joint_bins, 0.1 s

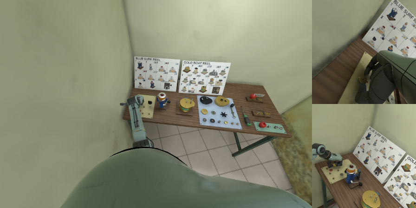R joints 3 24 68 -16 -56 27, 743 -66 14, 2 -1 -100, 90 -43 2, 17, tips 23 31 128, 23 81 131, 8 52 89, -13 49 79. Torso joints 713. Camera 100 -23 884, 57 -19 -80, -31 -95 0

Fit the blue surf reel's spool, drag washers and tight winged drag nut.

128 128 128 128 128 128 37 128 129 128 128 127 128 128 128 128 128 128 128 128
